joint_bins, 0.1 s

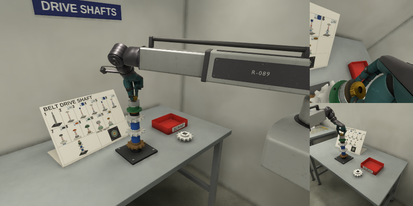R joints -36 94 200 -38 -93 76, 672 313 304, -8 -10 -99, 71 -70 1, 28, tips 15 26 122, 25 68 123, 6 70 122, -8 29 70, -16 30 60. Torso joints 693. Base. Camera -82 680 560, 79 -51 -33, -55 -84 -1

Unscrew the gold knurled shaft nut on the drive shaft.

131 129 112 138 152 92 35 128 128 128 128 128 128 128 128 128 128 128 127 128 128 127 128 128 128 128
